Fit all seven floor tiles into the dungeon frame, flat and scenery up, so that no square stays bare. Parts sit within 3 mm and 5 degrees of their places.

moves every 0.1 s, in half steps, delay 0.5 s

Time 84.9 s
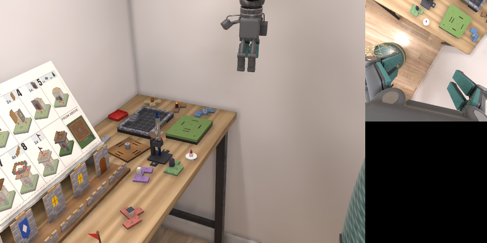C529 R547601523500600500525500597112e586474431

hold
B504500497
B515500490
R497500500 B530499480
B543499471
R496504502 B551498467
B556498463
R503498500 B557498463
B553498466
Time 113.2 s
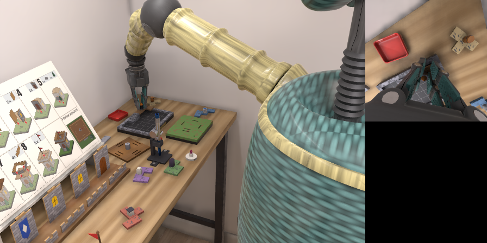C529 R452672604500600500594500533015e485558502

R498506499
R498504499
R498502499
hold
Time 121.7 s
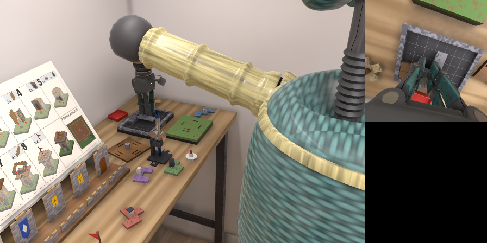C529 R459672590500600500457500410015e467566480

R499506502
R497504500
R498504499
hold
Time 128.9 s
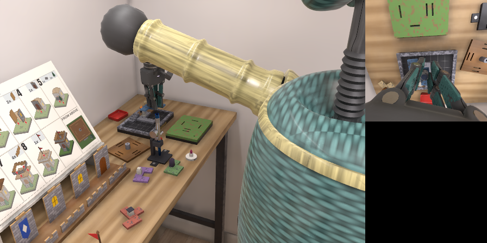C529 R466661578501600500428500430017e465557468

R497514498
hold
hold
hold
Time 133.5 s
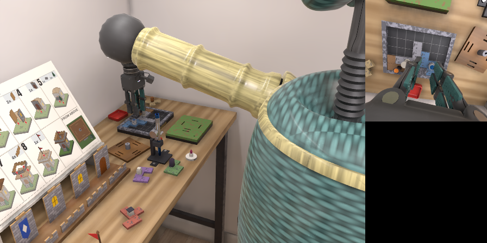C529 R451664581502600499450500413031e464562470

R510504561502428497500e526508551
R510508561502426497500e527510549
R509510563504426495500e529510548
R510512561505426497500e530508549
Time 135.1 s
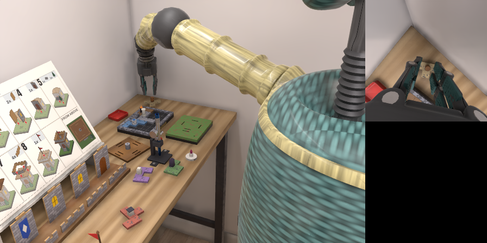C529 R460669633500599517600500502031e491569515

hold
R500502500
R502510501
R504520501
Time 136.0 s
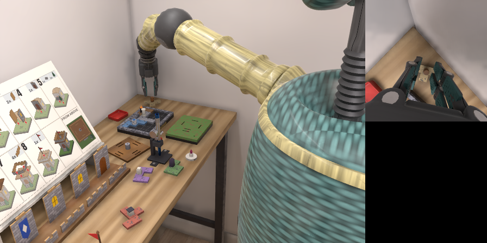C529 R460671634498599517600500508031e492571516

hold
R501498498501500498494
R500500500
R498500499500500500500
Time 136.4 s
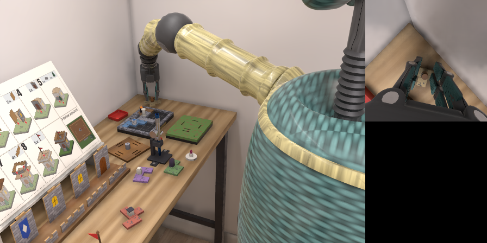C529 R461677635498599517600500508031e493574518

hold
hold
R501498498500500500485
hold
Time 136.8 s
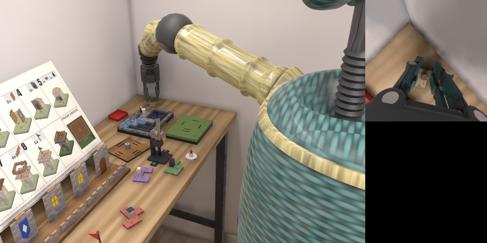C529 R462677635499598517600500508025e493574518

hold
hold
hold
hold
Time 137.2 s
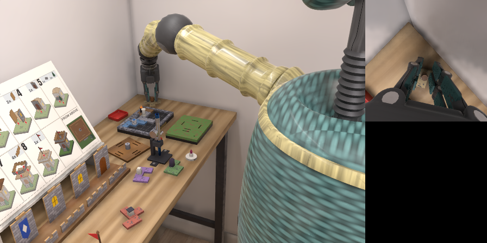C529 R461678635499598517600500508025e493574518

hold
hold
R501498498
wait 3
R500486497
R500474497500498500500
R499460489500490500500
R496452479500480500500
R493448464500464500500e500434474
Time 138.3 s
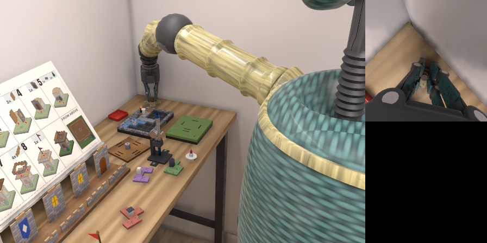C529 R462678635499599517600500508015e493574518

R490452449500450500500e503422470
R489458436498438499500e514414473
R490462431498428499500e526414480
R489468430498426499500
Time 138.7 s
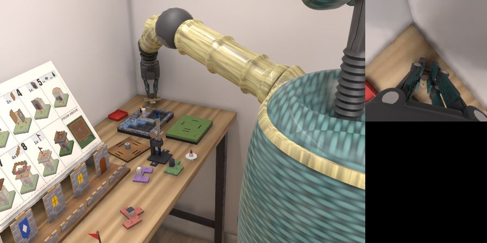C529 R461672634498598517599500513015e493570517

R487476429498426499500
R486482428497424500500
R487486429497426500500
R490492429497426500500e540456501
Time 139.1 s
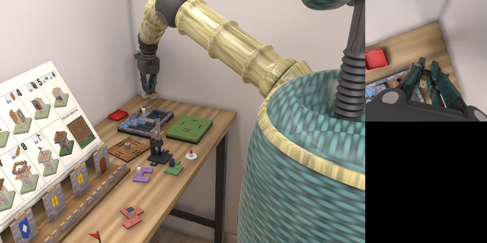C529 R459661620490598515581500558015e496548510

R488496427497424500500
R487500429500426500500
R489504430500426500500
R489508430498426499500
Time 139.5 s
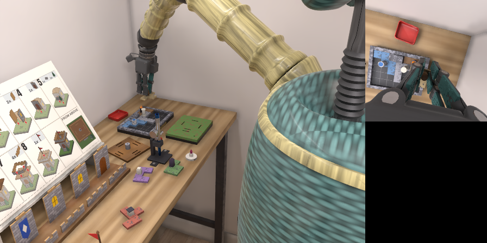C529 R456657607485598508544500590015e503537508

R490514429497426500500e523492510
R489518430497426500500
R490520431498428499500
R491522437500434500500
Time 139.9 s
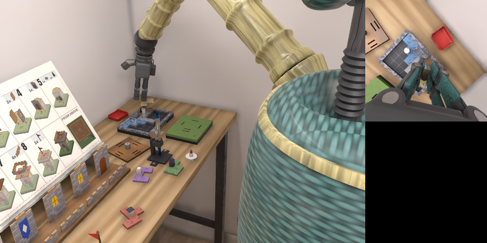C529 R453657589483599497481499598015e513526509

R492526445499442502500
R495528461498458499500
R497530475500474500500
R498530486500488500500
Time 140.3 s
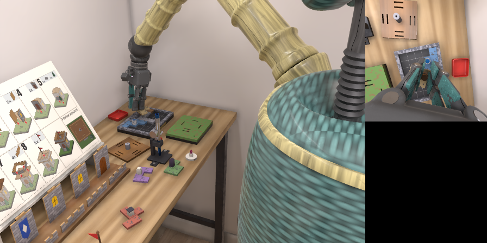C529 R451661575487599489436500577015e516525511

R499524494
R498512499
hold
hold
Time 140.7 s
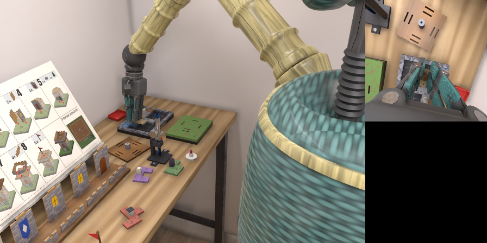C529 R449667565492599485412500547015e518527513

hold
hold
hold
hold
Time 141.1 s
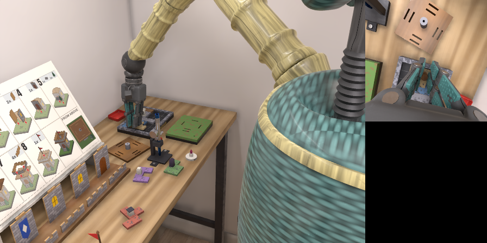C529 R449671564493599484410500544015e517530514

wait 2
R500502500
R500504500
R500508500
R498508499
R497506498
R497504498
R497504498
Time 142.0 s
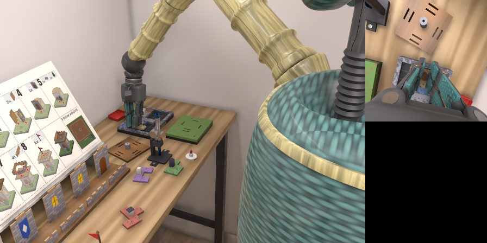C529 R449671564493599485410500544015e517530514

hold
R498500499
hold
hold
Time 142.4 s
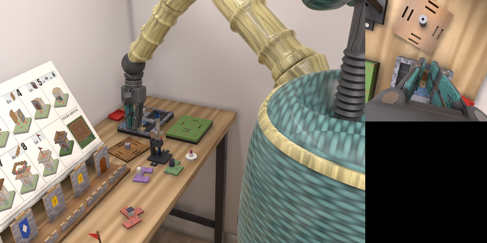C529 R448673564493599484410500544015e516531515

hold
R498502499499498502510
R498502499499498502509
R500502500500500500500
R501498498
R500494497e495496493
R500478497e500486487
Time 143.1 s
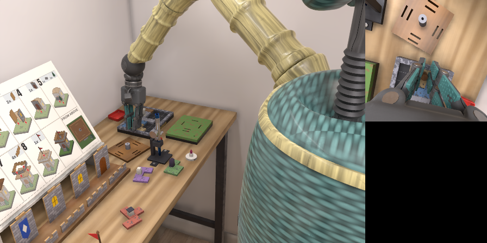C529 R448674564493599485410500544015e515532515

R498458496500500500506
R494444485501498498500
R489440471503496500500
R480442448504494498500
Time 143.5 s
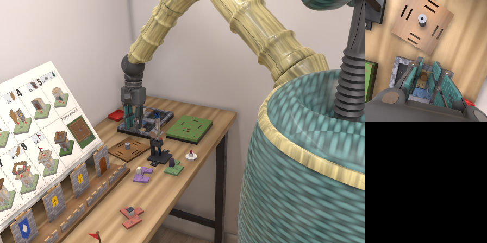C529 R448674564492598484410500544024e516532515

R476446427504494498500
R475450412505492497500e482446430
R478456401505490497500e479446423
R488466396505490497500e487448423
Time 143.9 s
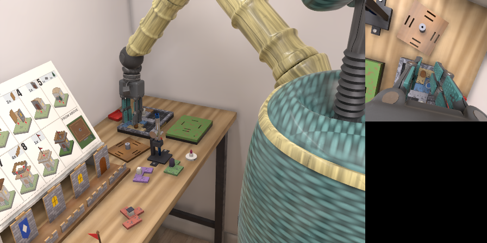C529 R447663561493599485409500543031e517524510

R498474396507488498500e493452425
R511484399507488498500e497454426
R522494400505488497500e499460430
R534508402505488497500e499466436
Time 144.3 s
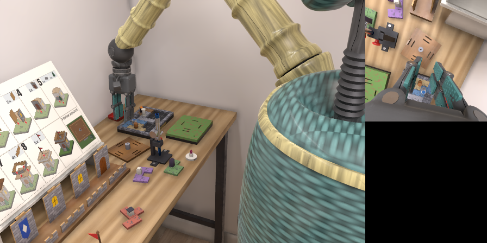C529 R442653545495599488407500538031e515515499

R541520405507490498500e499470440
R549532412506490499500e496478451
R552542421504490498500e490490461
R546550442502492497500e483502476
